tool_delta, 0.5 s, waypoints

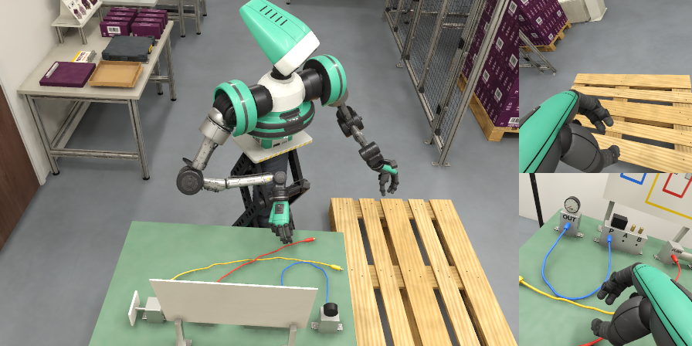R 149 1294 1118, 30 94 -19, -27 -11 -96, 27, tips 15 26 125, 24 68 126, 6 68 125, -10 40 66, -21 39 60. L 549 1246 1321, 7 95 -30, -82 -12 -56, 27, tips 15 -26 124, 23 -68 125, 6 -68 125, -10 -40 66, -22 -39 59. Base. Camera 1380, 2 66 75, 100 -3 0

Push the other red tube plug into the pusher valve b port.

R524427530504503448499t500500500m500500500r500500500l500500500 L500500500500500500499t500500500i500500500m500501500r500500500l501500500
